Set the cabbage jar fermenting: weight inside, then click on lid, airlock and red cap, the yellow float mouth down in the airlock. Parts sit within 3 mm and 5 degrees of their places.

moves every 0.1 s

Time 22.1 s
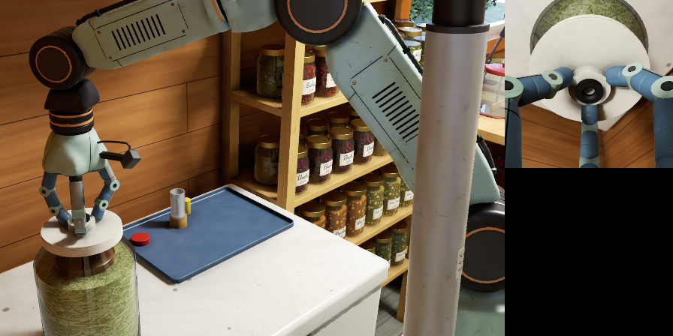C525 R439617446500600500428500431034t500476645i522513645m479513645e521531433

R500497500t500497500i502501500m497501500
R500486500
R501474503
R503468514i502501500m498501500
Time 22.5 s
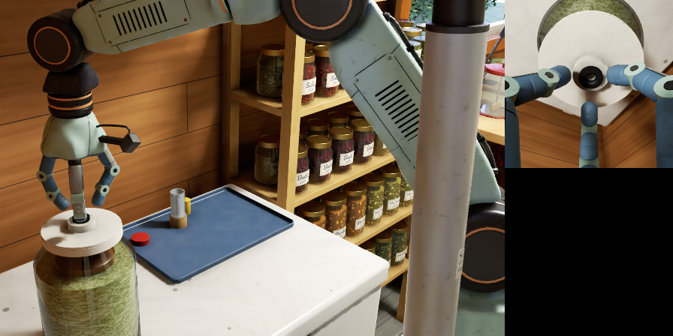C525 R439609447500600500428500430040t500473645i524514645m476514645e522529432

R505471529t500497501i503502501m497501501
R508487542t500496501i504502501m497502501
R510504550t500496501i503502501m497501501
R510516552t500497501i502501501
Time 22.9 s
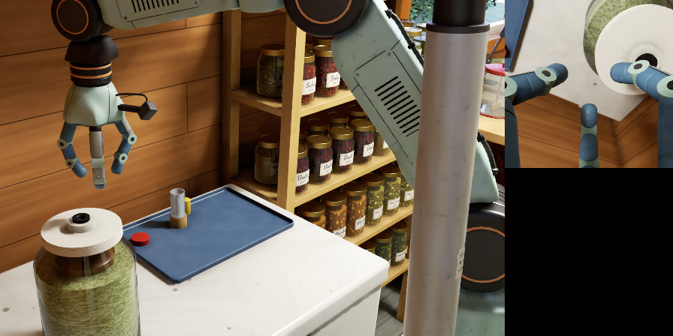C525 R442605462500600500428500430046t500469645i527516646m473516646e525529438

R509521551
R509523550
R509524550
R509524549
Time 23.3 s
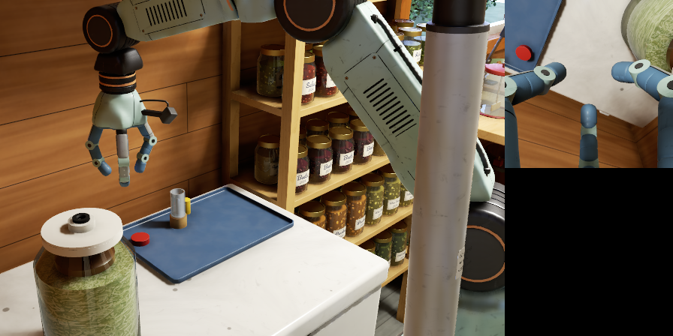C525 R448615487500600500428500430049t500468646i528516646m472516646e523533448

R510523550
R510523550
R510524550
R510524549
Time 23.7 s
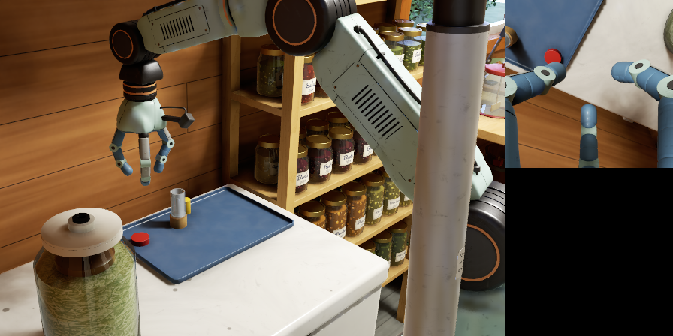C525 R453626508500600499428500430049t500468646i528516646m472516646e521540459

R509524549
R509523549
R509524549
R509525549
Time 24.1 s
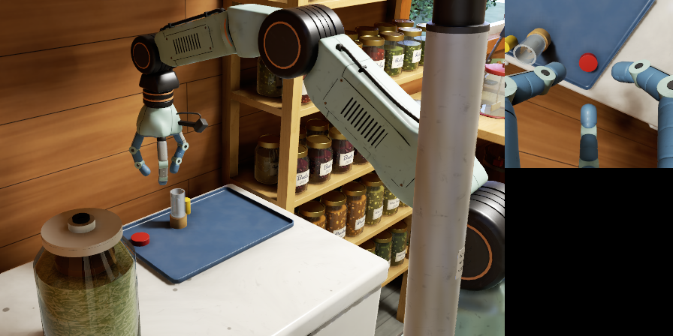C525 R457634527500600499428500430049t500468646i528516646m472516646e520552471

R509526548
R509527545
R508527541
R506524529
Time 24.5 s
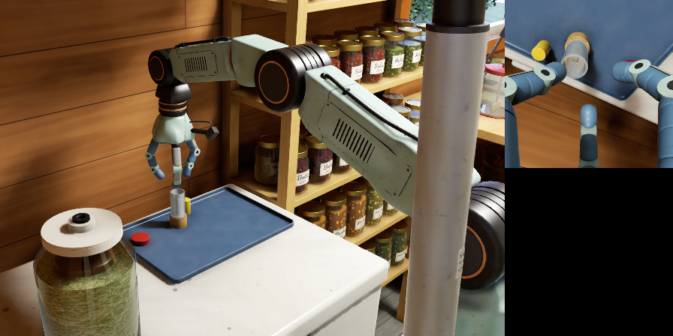C525 R461647548500600499428499430049t500468646i528516646m472516646e519570483

R503519517
R501510507
hold
hold
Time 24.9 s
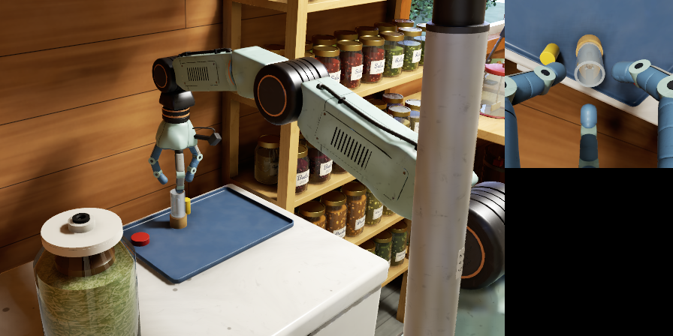C525 R462651551500600500428500430049t500468646i528516646m472516646e519576486

R499510499
R499521499
R499529500
R500530500
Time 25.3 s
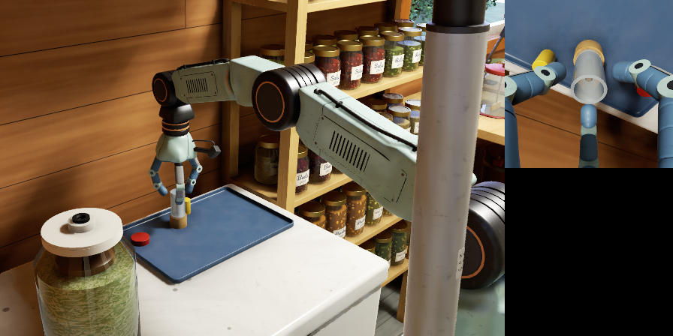C525 R462658551500600500428500430049t500468646i528516646m472516646e518579487

R500526500
R500517500
R500509500
R500503500
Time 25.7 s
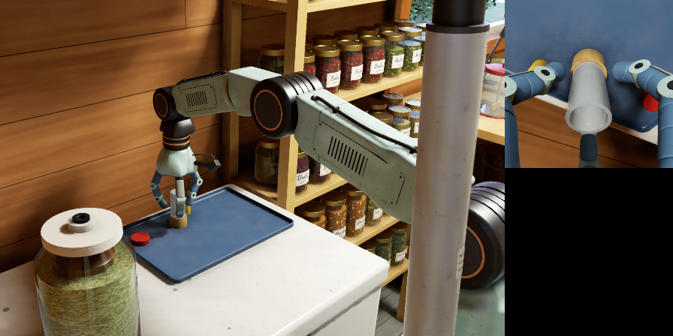C525 R462667551500600500428500430049t500468646i528516646m472516646e517583488

hold
hold
Rt500505500i495497500m504498500
Rt500511500i490494500m510495500
Rt500511500i490494500m510494500
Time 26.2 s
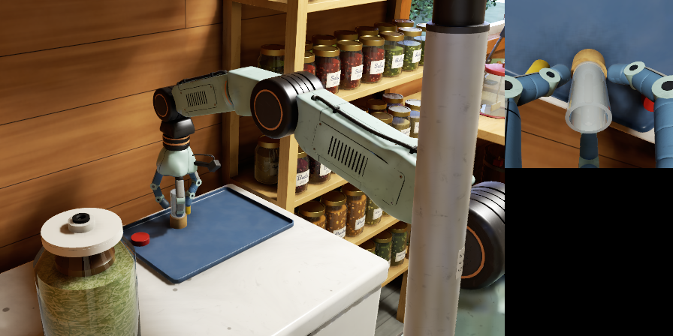C525 R462667551500600500428500430036t500475646i523513647m477513646e517583487

Rt500503499i495497498m505497498
Rt500516493i479488488m520488489
Rt500530482i464479472m535480473
R500498500t500538474i457476460m542476461
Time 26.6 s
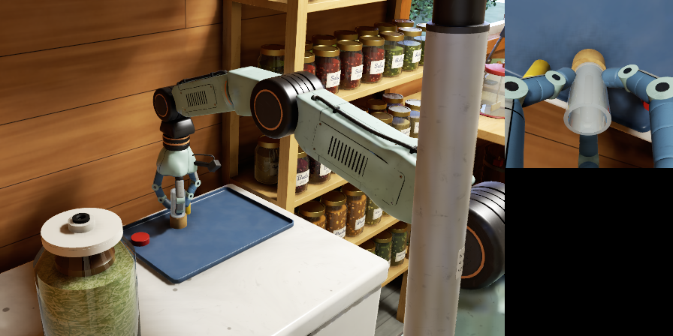C525 R462667551500600500428500430027t500478645i519511645m482510645e517583488

R500490500t500535477i460476465m539478466
R500480498t500529483i465478473m534481474
R500469492t500525486i469479477m531483478
R500460485
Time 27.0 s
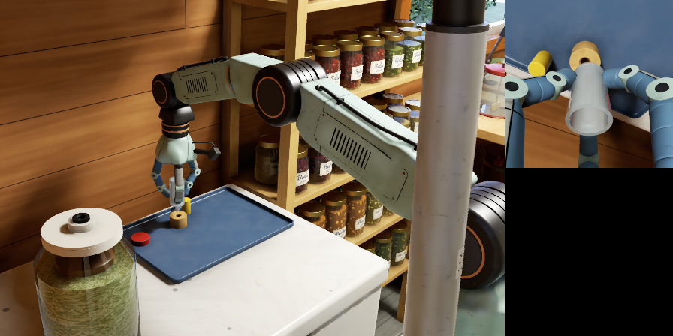C525 R462656549500600500428500430027t500479645i518512645m482510645e518577486

R500456475
R500460467
R500462463t500527484i467478474m532482476
R499463461t500531481i463476469m536480471
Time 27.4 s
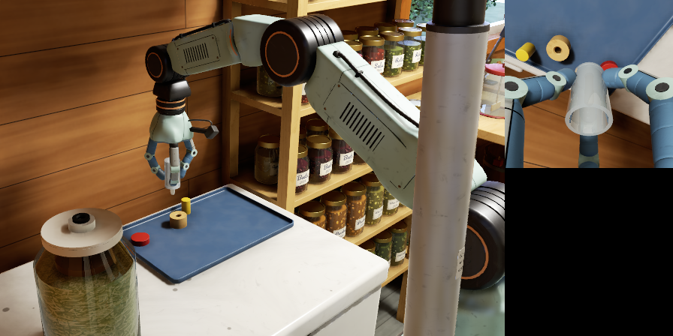C525 R461639534499600501428500430027t500479645i519511645m482510645e521557477

R498464459t500534478i460475464m539478466
R496467458t500535476i459474461m540477463
R494471456
R493473455
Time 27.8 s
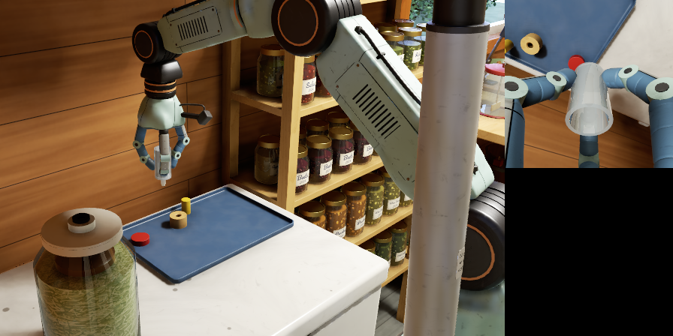C525 R459625516500600501428500431026t500479645i519511645m482510644e524542464

R491474453
R490477453
R488479453t500533479i461474465m538479467
R487480452t500530482i464476470m535481472
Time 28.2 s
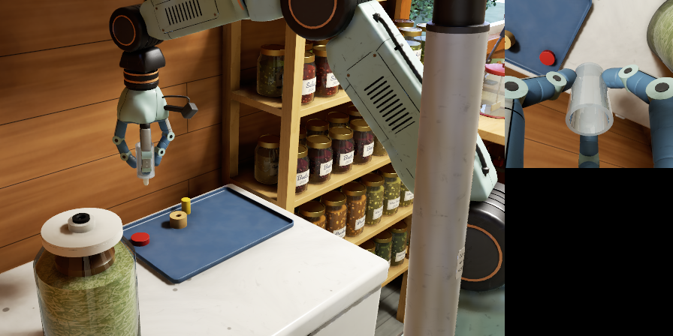C525 R453615495500600501428500430026t500479645i519511645m482510644e526533453

R486481451t500525486i469478477m530483479
R486482451t500527484i467477474m532482476
R486482451t500526486i469478477m530483479
R487482451
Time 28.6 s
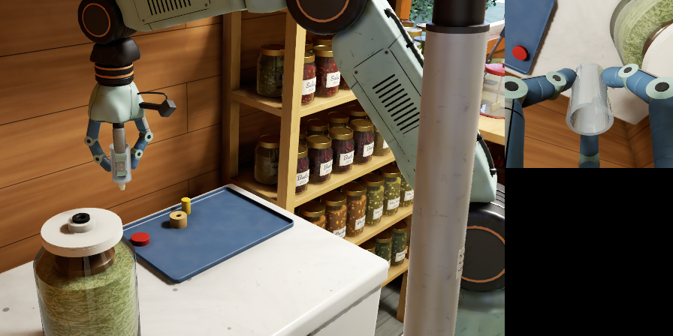C525 R447607474500600501428500430027t500479645i519511645m483511645e526529444

R486482450499500500500
R486483451t500528484i466478474m531482477
R487487454t500526485i468479476m529483479
R488491456
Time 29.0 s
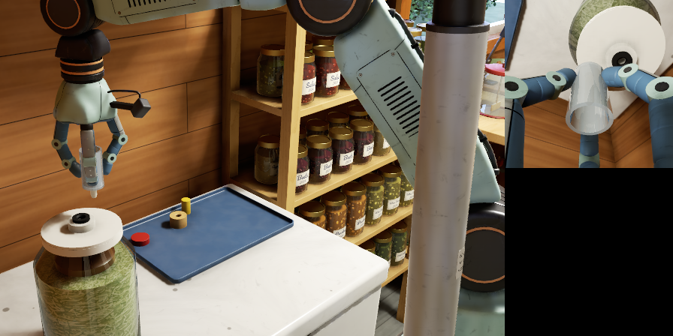C525 R440601454500600501428500431027t500478645i520511645m483511645e525528436

R491498467t500528484i466478474m531482477
R494504479t500526485i468479476m529483479
R497504490
hold
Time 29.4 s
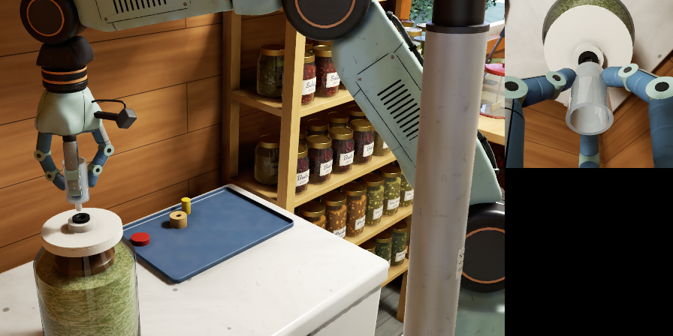C525 R438602446500600500428500431027t500478645i520511645m483511645e523529432

hold
hold
R500503501
R501505502
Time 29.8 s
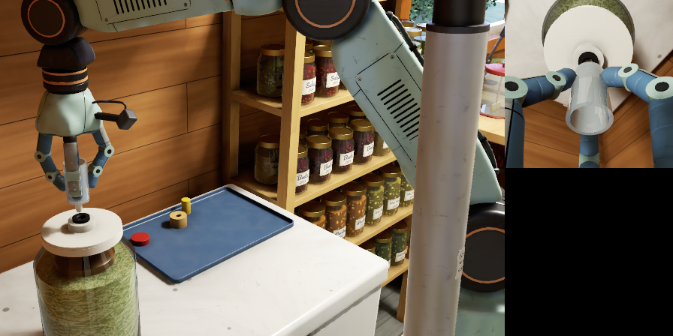C525 R438602446500600500428500431027t500478645i520511645m483511645e523529432

R501508502
R501509501
R500510500
R500510500
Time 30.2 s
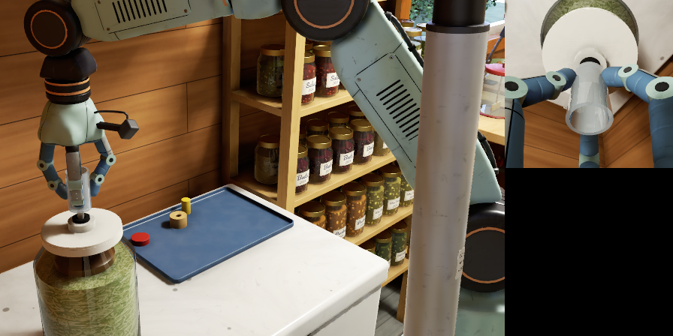C525 R438606446500600500428500431027t500478645i520511645m483511645e523529432

R500510500
R500510500
R500509500
R500508500m528482480
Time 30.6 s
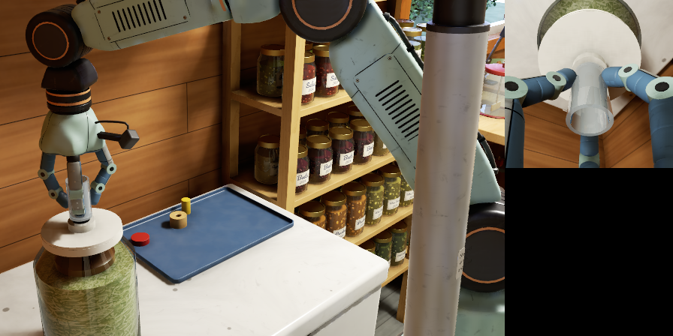C525 R438609446500600500428500431027t500479645i520511645m483511645e522530432

R500509500t500529483i465477471m532480475
R500511500t500532480i461475466m536478470
R500513500t500535476i458476461m540476462
R500514500
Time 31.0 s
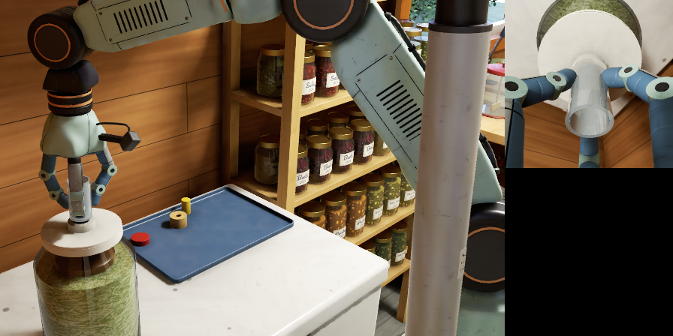C525 R439610446499600500428499431026t500479644i519511645m483511644e522530432

Rm539477464
Rt500534477
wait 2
R499506500
R499501501
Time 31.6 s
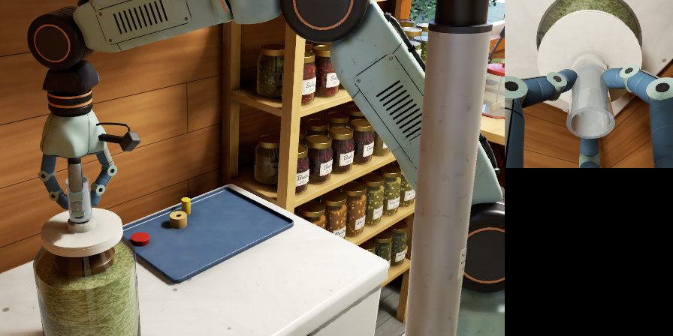C525 R438610446499600500428499430026t500480644i519512645m483511644e522530432

R500500501
R500499500
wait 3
R500499501
hold
hold
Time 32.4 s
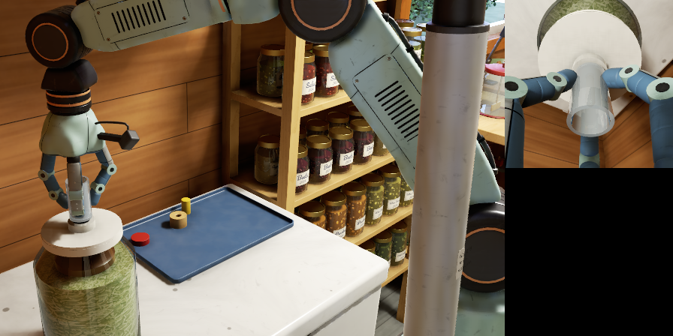C525 R438610446500600500428500430026t500480644i519512645m483511644e522530432

R500498500
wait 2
R500499501t500519491i475485485m523486486
Rt500501500i499500500m501500500
Rt500498500i501501500m499501500
R500498501t500497500i502501500m498501500
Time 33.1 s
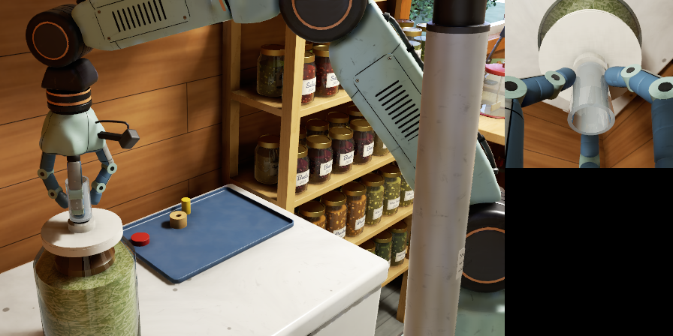C525 R438609446500600500428500430032t500477645i521513646m481513645e522530432

R500488500t500498499
R500474500
R501460500
R505455502i499500499
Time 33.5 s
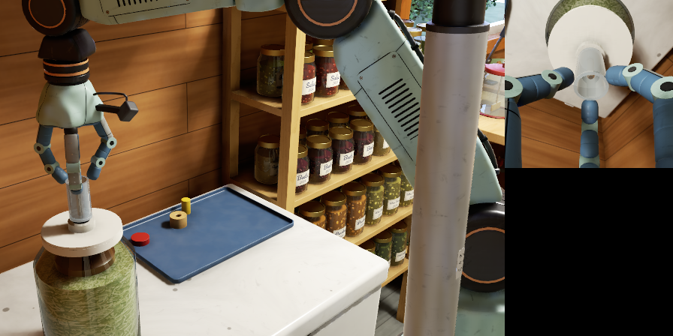C525 R439596446500600500428500431034t500476644i522514646m480513645e524528432

R519460508
R532473517t500498501i502501500m497501500
R532492530500499500500t500497502i503501501m496502501
R523510541501498500500t500496502i503501501m495502501
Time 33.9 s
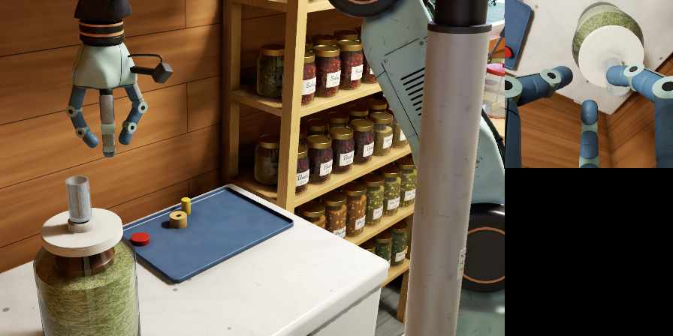C525 R451588456499600500429499430038t500474645i523514646m478514646e534522433

R513521546501498500500
R508525547501498500500t500498501i502500501
R506527546501498500500
R505528546502497500500
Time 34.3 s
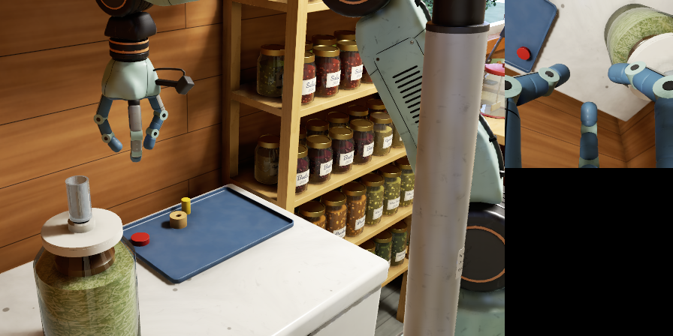C525 R455599476499600501431500427042t500471647i526515647m475515646e535523440

R504528546502497501500
R504527545502498501500
R504527545502498501500
R504528545502498501500
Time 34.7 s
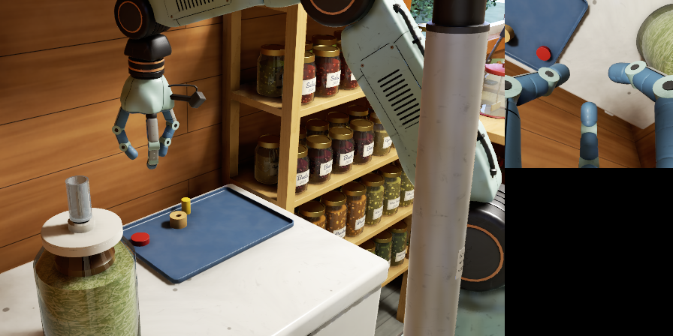C525 R457611496498600503434501425043t500471647i526515647m475515646e531528449

R503528545502498501500
R503527545501497500500
R504527546501497500500
R504528546502498501500
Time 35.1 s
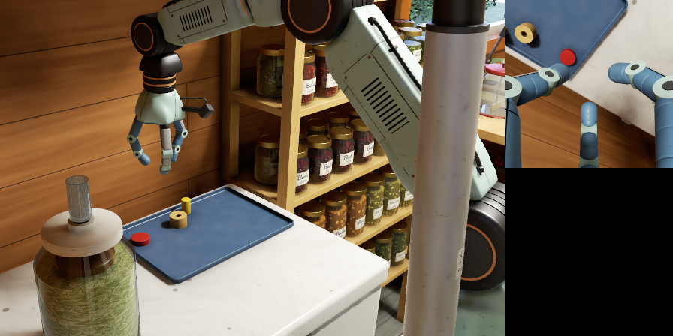C525 R459623515497600504437501422043t500471647i526515647m475515646e527536460

R504528546502498501500
R504528545502498501500
R504528545502498501500
R504528546502497501500
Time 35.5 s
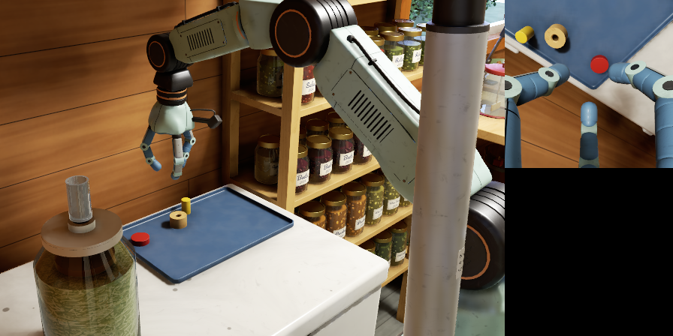C525 R461634532496600505439502421043t500471647i526515647m475515646e524548471

R504528546502497501500
R504529545502498501500
R503531543502498501500
R503533541501498501500
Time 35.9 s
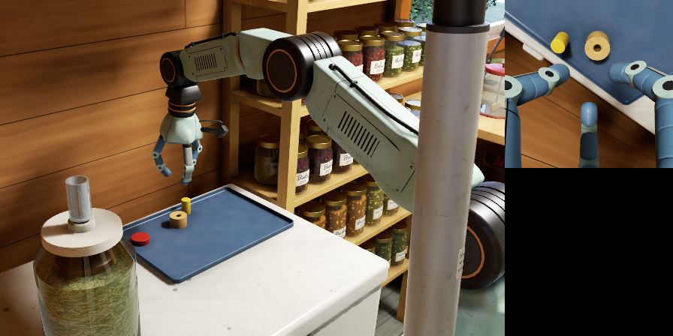C525 R464648554495600507443503418043t500471647i526515647m475515646e522565484

R503535536501498501500
R502536529
R501530519
R500522509
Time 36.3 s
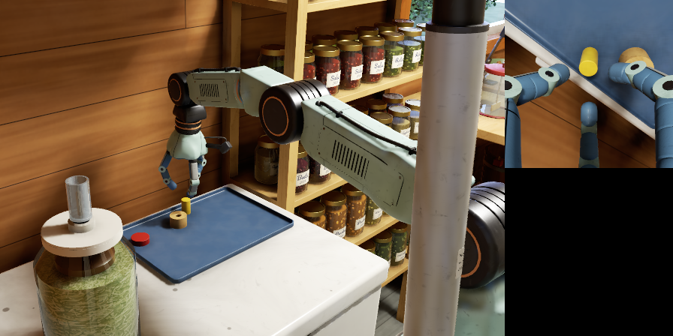C525 R465662565494600507444503417043t500471647i526515647m475515646e521587492

R500511503
R500503501
hold
hold
R499509500
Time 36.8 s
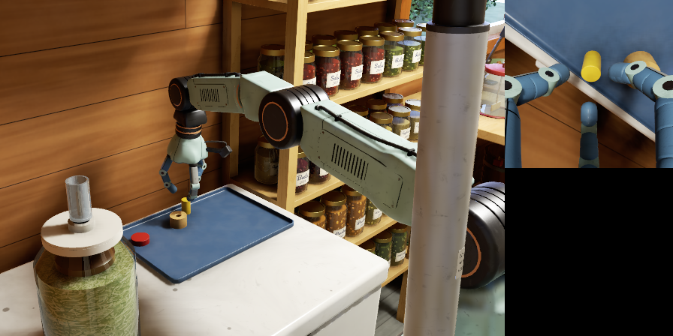C525 R465664565494600508444503417043t500471647i526515647m475515646e521590492

R498517499
R499519499
R499513500
R500507500
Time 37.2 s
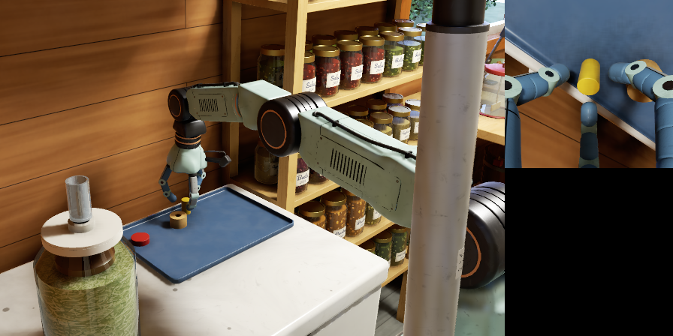C525 R465670565494600508444503417043t500471647i526515647m475515646e521594493

R500503500
hold
hold
Rt500512500i489494500m509495501
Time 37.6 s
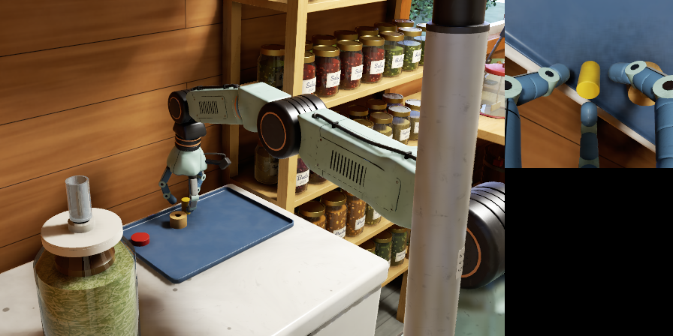C525 R465671565494600508444503417043t500471647i526515647m475515646e521594493

hold
Rt500508499m510494500
Rt500505498i494497497m506496497
Rt500502500i498499500m503498500
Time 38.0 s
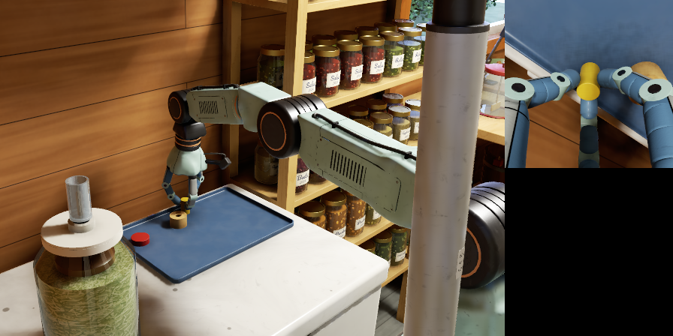C525 R465671565494600508444503417020t500482646i516509647m485509646e521594493

Rt500505498i494496497m505497497
Rt500509496i488493494m511494494
Rt500512494i483490490m516491491
R500495499i484491491
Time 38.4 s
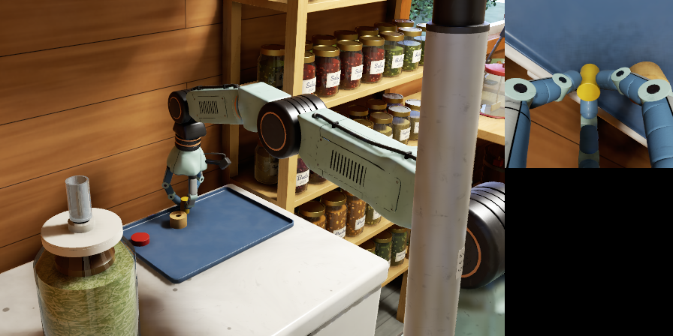C525 R465671565494600508444503417017t500484646i514508646m486508645e521594493

R501486497m514492492
R502475491
R505466481
R507460472
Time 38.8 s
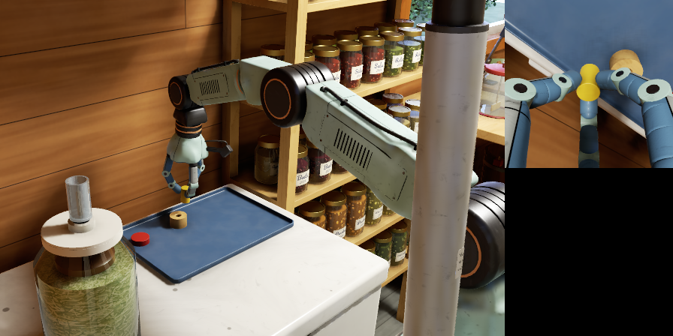C525 R466662561494600508444503417016t500484646i514508646m486508645e522579490

R509459467
R509460465
R509461464
R509461464
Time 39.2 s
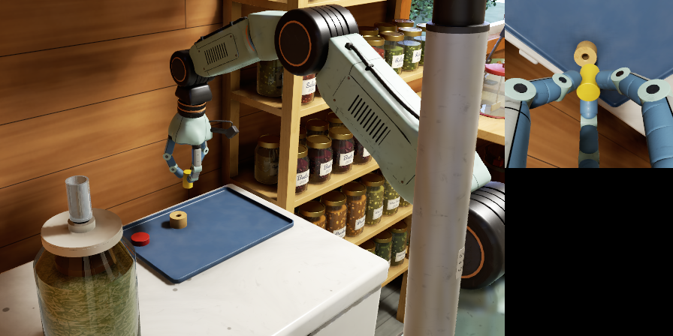C525 R469642544494599508444503417016t500484646i514508646m486508645e526553479

R509461464
R508462462
R506463461
R503464460
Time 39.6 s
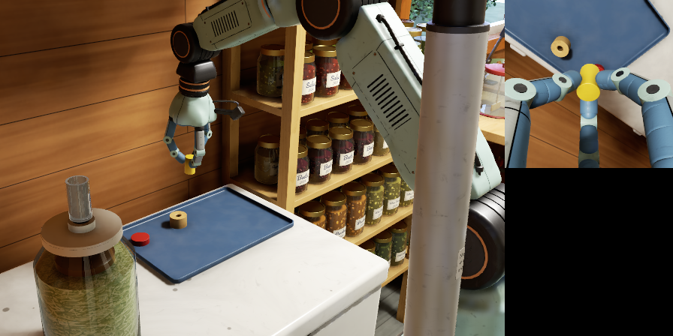C525 R472626528494599508444503417016t500484646i514508646m486508645e533536466

R499466458
R495468457
R492470456
R489472456
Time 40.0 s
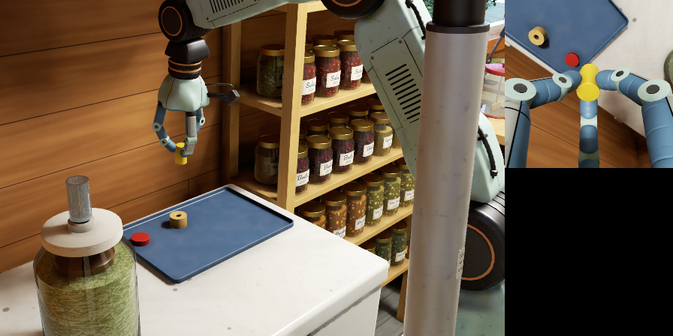C525 R469612509494599508444504417016t500484646i514508646m486508645e538526453

R486475455
R483477454
R480479454
R478480454
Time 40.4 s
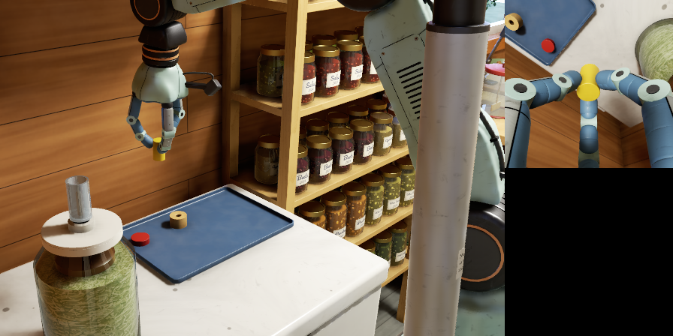C525 R461602489494599508444504417016t500484646i514508646m486508645e539522444

R478481455
R478481455
R478481454
R478482454
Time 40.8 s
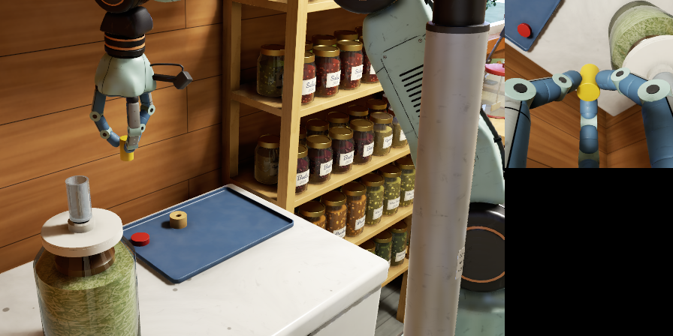C525 R451594470494599508444504417016t500484646i514508646m486508645e536522438

R478483454
R478484455
R479487457
R482494463
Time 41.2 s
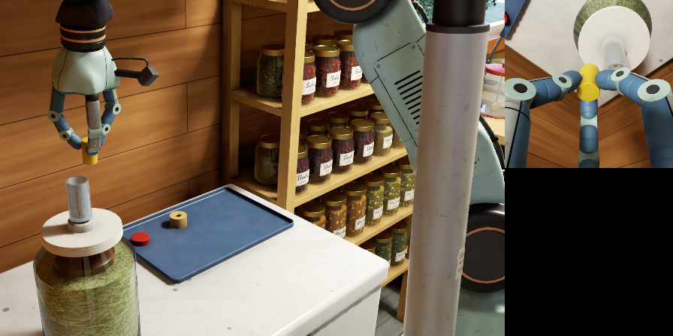C525 R441587451494599509444504417016t500484646i514508646m486508645e531524432

R487501474
R493505486
hold
hold
